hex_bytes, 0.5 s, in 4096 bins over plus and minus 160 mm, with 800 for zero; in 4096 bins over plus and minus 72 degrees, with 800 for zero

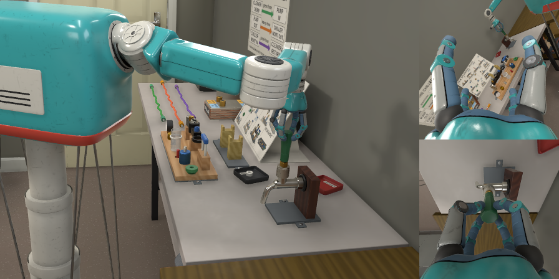R 231 430 1186, 0 100 1, 83 0 -56, 23, tips 0 -18 123, 19 0 122, 0 19 122, -18 0 122. L -472 261 1627, 90 7 -44, -44 4 -90, 126, tips 0 73 123, 73 0 123, 0 -73 123, -73 0 123. Base. Camera 1561, 2 36 93, 100 -5 0

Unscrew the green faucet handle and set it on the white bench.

7FC8037FE8067FC1E6EE7800800800800800800800800800800800800800800800800800800000800800800800800800800800800800800800800800800
